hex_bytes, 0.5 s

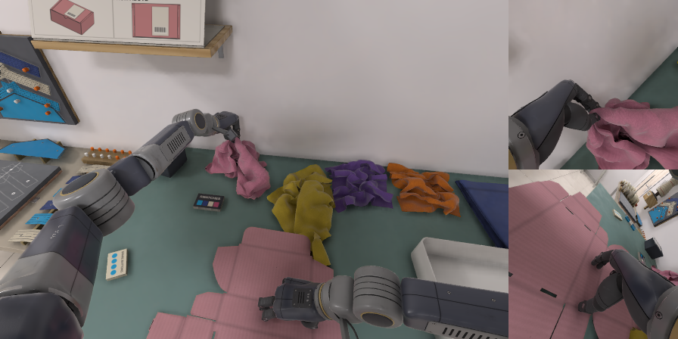R 74 604 187, 1 99 11, -97 -1 22, 83, tips 15 -2 124, 24 96 125, 6 96 125, -10 40 66, -21 39 59. L -67 496 714, 18 93 33, -44 38 -81, 0, tips 14 -37 124, 24 -48 125, 6 -50 125, -10 -43 56, -22 -42 51. Base. Head 8 42. Camera 1420, 0 67 74, 100 0 0

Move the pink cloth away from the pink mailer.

8008008008008008001D980080080080A7FF7EE800800800800800800800800800831951AC47EE7EF7BFFFF800800800800800800800800800800800800800800800800800800800800
